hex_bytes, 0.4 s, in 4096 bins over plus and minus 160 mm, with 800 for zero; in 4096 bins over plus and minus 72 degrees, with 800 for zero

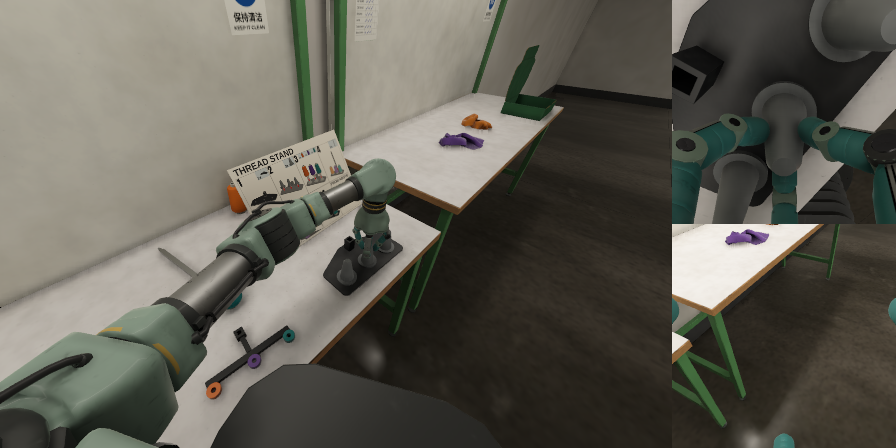R 566 233 217, 27 34 90, 78 47 -42, 142, tips 0 -82 147, 71 41 147, -71 41 147. L 94 525 505, 0 100 0, 96 0 26, 23, tips 0 19 146, 17 -10 146, -17 -9 146. Base. Head 15 40. Camera 589, 0 65 76, 100 0 0

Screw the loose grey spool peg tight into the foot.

8008008008008008000008008008008008008008008008008038027F27FF80852BC6680083D80582E7DA8047D17DB804800800800800800
